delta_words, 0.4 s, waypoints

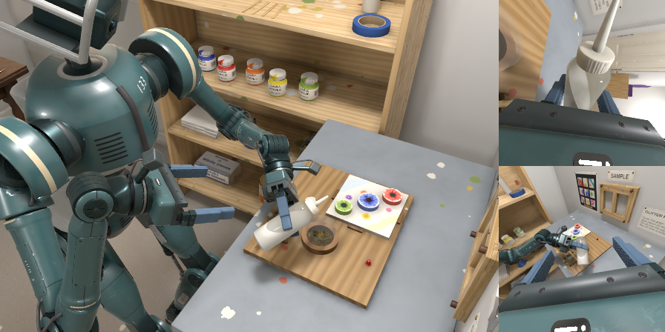R -83 555 548, 84 38 40, 44 -3 -90, 110. L 67 762 632, 14 36 -92, -30 -87 -39, 52. Base. Camera 1726, -2 67 74, 100 3 0

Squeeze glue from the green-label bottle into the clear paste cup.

R right 0 L left 17 up 1 away 4 tipnear 9 ccw 4 tipleft 28 close 2 B500500500
